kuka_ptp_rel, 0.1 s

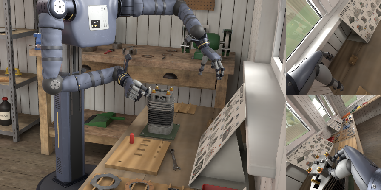R joints 7 11 -67 106 -63 -86 159, 452 -7 157, 87 37 -33, 39 -92 0, 13, tips 15 27 124, 15 67 125, 7 44 74, -10 40 66, -21 39 59. L joints 92 68 -111 106 55 -45 54, 555 332 207, -1 0 -100, -100 4 1, 94, tips 15 8 124, 24 -101 125, 6 -101 125, -10 -41 66, -21 -39 60. Torso joints 759. Base. Camera 1395 -1182 608, -61 74 -29, 76 65 4

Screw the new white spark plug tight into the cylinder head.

R: PTP_REL {A1 0.41, A2 2.41, A3 -0.10, A4 1.53, A5 1.71, A6 3.03, A7 -0.34}
R: GRIP(12.7)
L: PTP_REL {A1 -0.01, A2 -0.02, A3 -0.01, A4 -0.07, A5 0.04, A6 0.04, A7 -0.05}
